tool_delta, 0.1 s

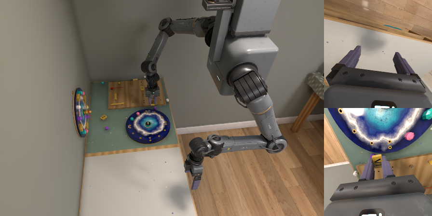R -37 1146 1189, -1 100 0, -99 -1 -15, 25. L 170 1062 570, -6 98 -19, 22 -18 -96, 94. Base. Camera 1233, 2 71 70, 100 -3 0

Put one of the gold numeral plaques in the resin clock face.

R548472495500500500476 L500500500
